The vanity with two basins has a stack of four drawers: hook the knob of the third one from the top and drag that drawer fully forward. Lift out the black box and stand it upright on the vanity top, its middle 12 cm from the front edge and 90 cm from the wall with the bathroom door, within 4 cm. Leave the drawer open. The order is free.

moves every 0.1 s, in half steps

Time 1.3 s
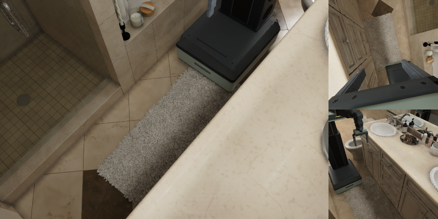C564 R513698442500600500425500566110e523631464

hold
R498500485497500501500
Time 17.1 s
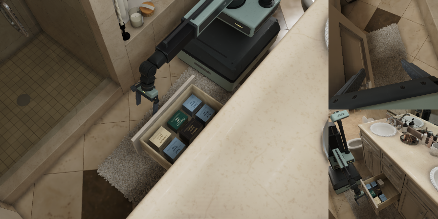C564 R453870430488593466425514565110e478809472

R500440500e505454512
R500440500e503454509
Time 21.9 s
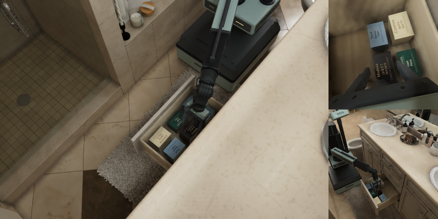C564 R510867402477594474424500566080e533804443

hold
hold
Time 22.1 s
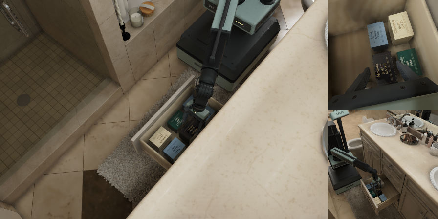C564 R510867402477594474424500566080e533804443

hold
R500510500e500510500
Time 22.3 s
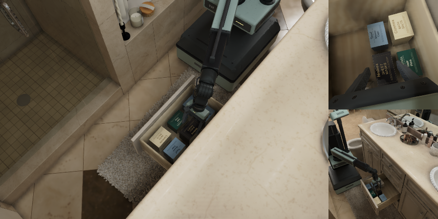C564 R510867402477594474424500566080e533804443

R500526500e500526500
R500544500e498540499
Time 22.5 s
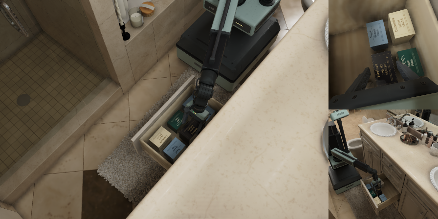C564 R510870402477594474424500566080e533806443

R500552500e497546497
R500556500e495546494
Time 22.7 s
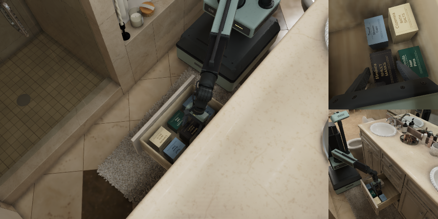C564 R510876402478594475424500566080e533811443

R500554500e497546497
R500544500e501546503
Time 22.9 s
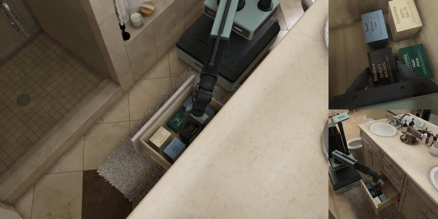C564 R510879402478594475424500566080e533816442

R500528500e503530505
hold
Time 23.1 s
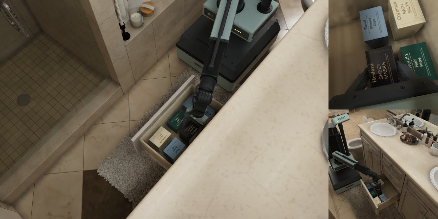C564 R510883402477594474424500566080e533820443

hold
hold
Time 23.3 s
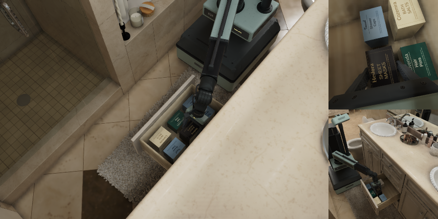C564 R510883402477594474424500566080e533820443

hold
R500500500500500500460
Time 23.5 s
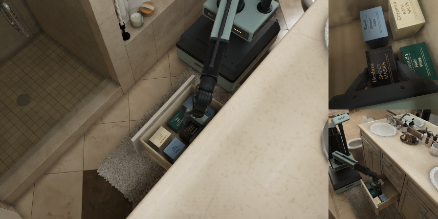C564 R510883402477594474424500566080e533820443

R500500500500500500460
R500500500500500500460
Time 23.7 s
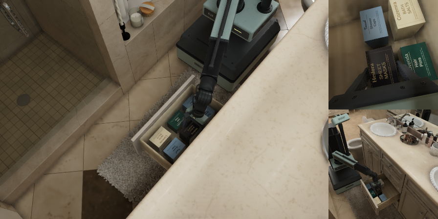C564 R510883402477594474424500566080e533820443

hold
hold
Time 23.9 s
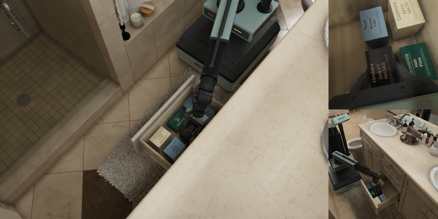C564 R510883402477594474425500566068e533820443

R500500500500500500460
R500500500499500497490
